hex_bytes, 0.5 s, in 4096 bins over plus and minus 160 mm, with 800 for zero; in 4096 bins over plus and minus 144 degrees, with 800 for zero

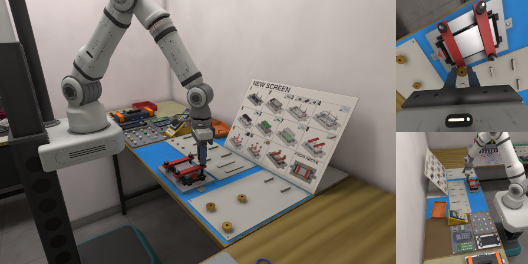R 1 412 796, 0 100 0, -25 0 97, 26. Base. Camera 1305, -1 37 93, 100 3 0

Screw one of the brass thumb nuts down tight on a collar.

8057F98048007FFB55D75800800800
